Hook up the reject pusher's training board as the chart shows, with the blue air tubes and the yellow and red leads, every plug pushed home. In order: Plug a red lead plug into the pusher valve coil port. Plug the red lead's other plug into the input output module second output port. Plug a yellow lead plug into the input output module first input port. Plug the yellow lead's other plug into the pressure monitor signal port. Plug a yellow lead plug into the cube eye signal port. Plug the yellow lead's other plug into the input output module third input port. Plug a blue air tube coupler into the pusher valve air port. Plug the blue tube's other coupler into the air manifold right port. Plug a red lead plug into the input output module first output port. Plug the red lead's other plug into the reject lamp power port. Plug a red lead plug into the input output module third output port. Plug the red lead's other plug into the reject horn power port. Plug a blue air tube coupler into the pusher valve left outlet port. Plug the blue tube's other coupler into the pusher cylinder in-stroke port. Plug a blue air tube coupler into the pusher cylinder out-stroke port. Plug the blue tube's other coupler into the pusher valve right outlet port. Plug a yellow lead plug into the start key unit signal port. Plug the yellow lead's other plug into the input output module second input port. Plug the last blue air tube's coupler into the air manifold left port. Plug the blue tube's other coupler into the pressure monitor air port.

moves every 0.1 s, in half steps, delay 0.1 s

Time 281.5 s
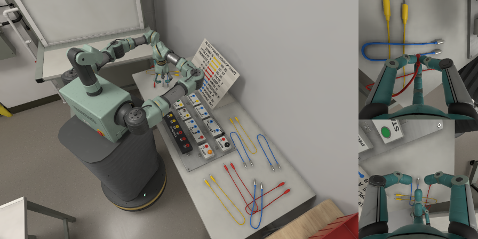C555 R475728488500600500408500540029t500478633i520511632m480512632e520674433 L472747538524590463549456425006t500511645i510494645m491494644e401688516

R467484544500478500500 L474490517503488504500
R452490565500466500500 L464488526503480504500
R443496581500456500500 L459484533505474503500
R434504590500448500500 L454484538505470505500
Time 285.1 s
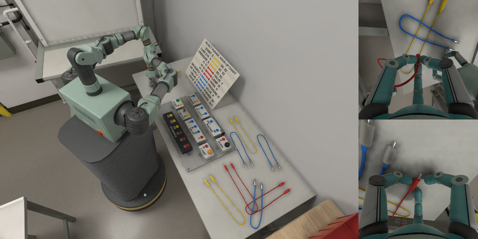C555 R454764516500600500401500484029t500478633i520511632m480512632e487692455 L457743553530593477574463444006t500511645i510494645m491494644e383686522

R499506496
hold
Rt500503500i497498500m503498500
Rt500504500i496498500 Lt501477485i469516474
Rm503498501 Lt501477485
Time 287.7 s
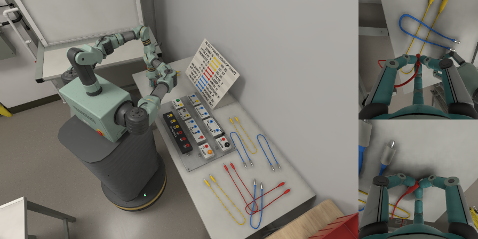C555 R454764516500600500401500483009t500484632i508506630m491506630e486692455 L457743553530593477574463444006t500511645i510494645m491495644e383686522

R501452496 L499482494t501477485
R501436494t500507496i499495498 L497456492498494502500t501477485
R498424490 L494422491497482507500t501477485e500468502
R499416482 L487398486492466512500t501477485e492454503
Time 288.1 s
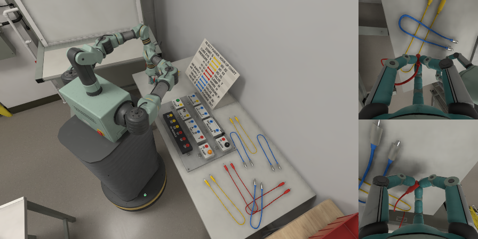C555 R454756516500600500401500483009t500484632i509506631m491506631e488688455 L457739553529593477575463445006t500511645i510494645m491495644e383685523

R500416476502500502500e527460491 L480392479489450518500t501477485
R501420471503498504500 L475402474487436520500t501477485
R501428467505496505500 L473416472486428525500t501477485
R503434467505494505500t500508495i500495498m499495499 L471428471486422525500t501477485
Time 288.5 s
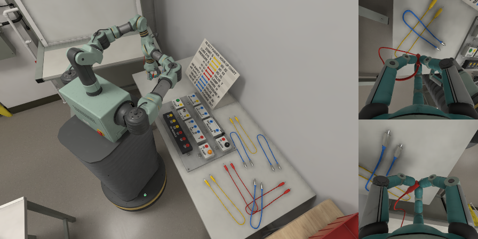C555 R454743513499600501401499483009t500484632i509506631m491506631e493680453 L454723550527594480590468471006t500511645i510494645m491495644e379677524

R500440465505492507500 L469438471486418525500t501477485
R500444464507490507500 L468446469486416525500t501477485
R500448464508490509500 L466452467486414523500t502477485
R502450463510490509500 L466456467488414522500t502477485
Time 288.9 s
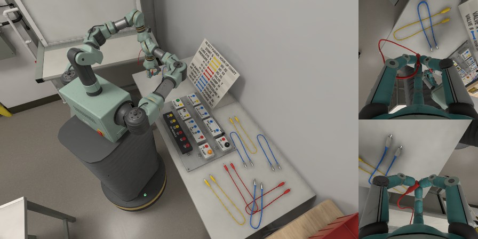C555 R454734507495600505402497478009t500484632i509506631m490506631e499675450 L448713546522596484597481518006t500511645i510494645m491495644e374671524

R500454464510490509500 L466462467490412522500t502477485
R500456462510490509500 L466466467490412522500t502477485i470517474
R500458462510490509500 L466468467492412522500t502477485
R502460461510488510500 L466470467491410520500t502477485
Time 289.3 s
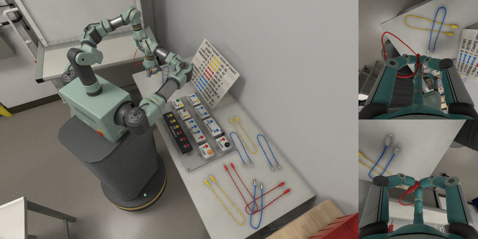C555 R454726502490599510404493473009t500484632i509506631m490506631e506673445 L443707541517598487577495563006t500511645i510494645m491495644e369668524

R501460459510488510500 L466474465493410519500t502477485
R501462459512488510500 L464476466495410519500t502477485
R501462459512488510500 L464478466497410517500t502477485e486500500
R501464459514488510500 L464478466497410517500t502477485e486506500
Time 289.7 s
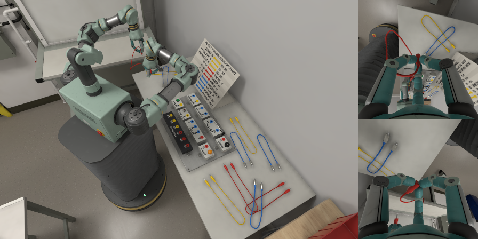C555 R454720496484597515407490466009t500484632i509506631m490506631e513672440 L436703536512599491536504593006t500511645i510494645m491495644e365667524

R501464459514488510500 L463482464498408514500t502477485
R501466457514488510500 L461482464498408514500t502477485
R500466455514486510500 L461486462500410514500t502477485e484492499
R500466455514486510500 L459486462502412514500t502477485e481486497
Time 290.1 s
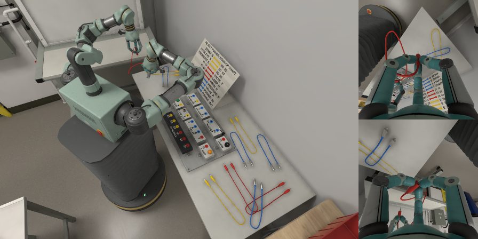C555 R454714490477595522410488458009t500484632i509506631m490506631e519672434 L430701531507600495484506599006t500511645i510494645m491495644e361668524

R500468455516486509500 L459488462502416512500t502477485e477480496
R501470457516486509500 L461490464504426510500t502477485e477484496
R499472460515488508500 L464490466503438508500t502477485e477486496
R500476464514488508500 L468492469503456506500t502477485e477488496
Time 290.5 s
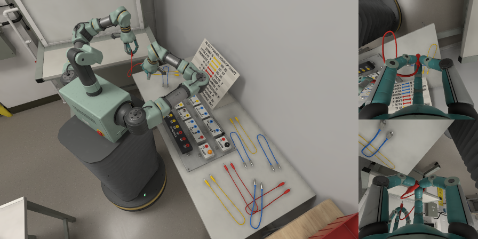C555 R453709483470591528414487450009t500484632i509506631m490506631e525674428 L423699525502600499441502581006t500511645i510494645m491495644e357665523

R501480469511490506500 L473496474500474502500t502477485e477492496
R500486478 L481496481t502477485e487498498
R500490486505496503500 Lt502477485e494500499
Rt500508494i500495499 L495496493t502477485
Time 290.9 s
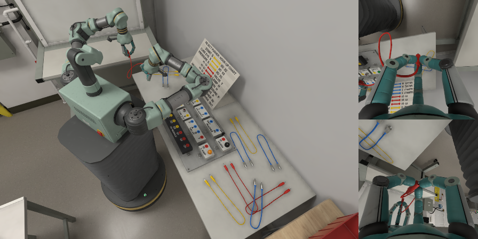C555 R453706479466589532417488445009t500484632i509506631m490506631e529675423 L419699522500600500429500571006t500511645i510494645m491495644e353664523

Lt502477485
R502498498500500500500 Lt502477485
Lt502477485
Lt502477485
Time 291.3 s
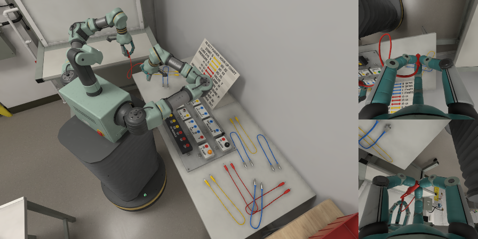C555 R453706478465588532418488445009t500485631i509506631m490507631e529675422 L418699521500600500429500571006t500511645i510494645m491495644e352664523

Lt502477485
L502498498t502477485
Lt502477485
Lt502477485
Lt502477485
L500496498t502477485
Lt502477485
Lt502477485
Lt502477485
Lt502477485 B500500496
Lt502477485 B500500489
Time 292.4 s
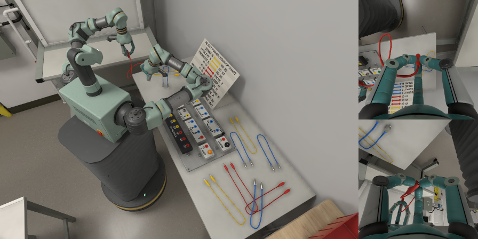C555 R453706479465588532418488445009t500485631i509506631m490507631e529675422 L418699522500600500429500571006t500511645i510494645m491495644e352664523

Lt502477485m526518477 B500500481
Lt502477485 B500499474
Lt502477485 B501499466
Lt502477485 B501499458
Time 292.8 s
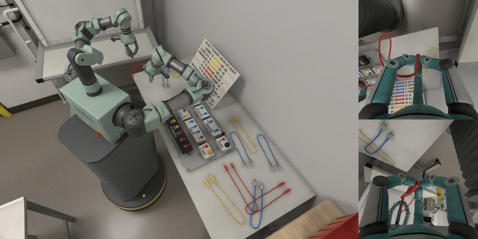C555 R458706475468588534414488450009t500485631i509506631m490507631e530675416 L426699520501600500434501575006t500511645i510494645m491495644e358664525

Lt502477485 B500499451
Lt502477485 B500498445
Lt502477485 B501498439
Lt502477485 B501498433
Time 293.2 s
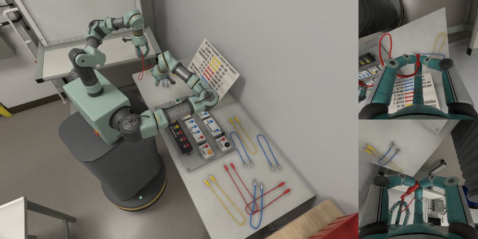C555 R470706466473588538408488463009t500485631i509506631m490507631e533675399 L445699516500600500445501584006t500511645i510494645m491495644e377664530

Lt502477485 B500498428
Lt502477485 B500498424
R497496496 Lt502477485 B501498420
Lt502477485 B501498417
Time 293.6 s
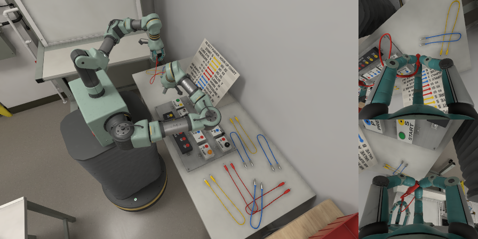C555 R485706451481588543402488483009t500485631i509506631m490507631e532675372 L470699504500600500464500593006t500511645i510494645m491495644e406664532

Lt502477485 B501497415
Lt502477485 B501497413
Lt502477485 B501498412
Lt502477485 B501498411
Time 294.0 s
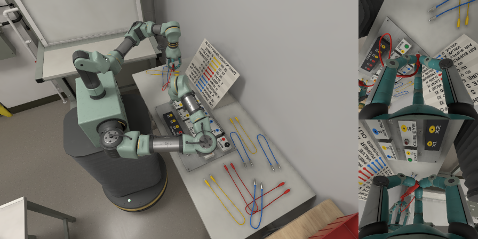C555 R498706429492588546401488507009t500485631i509506631m490507631e524675342 L497699484500600500488500599006t500511645i510494645m491495644e440664527

Lt502477485 B501497412
Lt502477485 B500497414
Lt502477485 B500498416
Lt502477485 B501498418
